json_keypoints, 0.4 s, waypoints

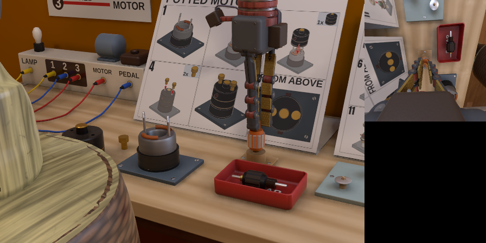R 525 -110 91, -1 0 -100, -100 1 1, 14. Camera -253 -459 411, 78 51 -36, 53 -85 -5
{"arm": {"points": [526.3, -110.2, 210.6, 542.0, -110.1, 90.5, 508.2, -109.8, 90.8]}}

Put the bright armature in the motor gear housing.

{"arm": {"points": [519.8, -99.7, 304.7, 532.4, -99.7, 184.6, 505.6, -99.5, 184.8]}}
